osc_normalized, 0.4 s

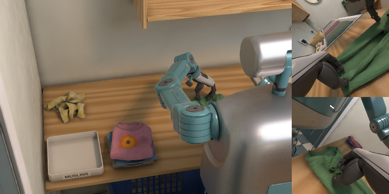R 335 -35 38, -2 12 -99, -14 98 12, 27, tips 15 26 125, 21 68 125, 4 68 125. L 573 15 26, 0 3 -100, -1 100 3, 27, tips 15 -26 124, 21 -68 125, 4 -68 125. Base. Camera -791 575 1234, 75 -16 -64, -20 -98 1

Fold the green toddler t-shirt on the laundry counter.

[0.015, -0.160, 0.036, -0.098, -0.001, -0.099, 0.43, 0.000, 0.000, 0.000, 0.000, 0.000, 0.000, 0.000, 0.000, 0.000, -0.066, -0.043, 0.123, -0.143, -0.010, 0.082, 0.43, 0.000, 0.000, 0.000, 0.000, 0.000, 0.000, 0.000, 0.000, 0.000, 0.000, 0.000, 0.000]
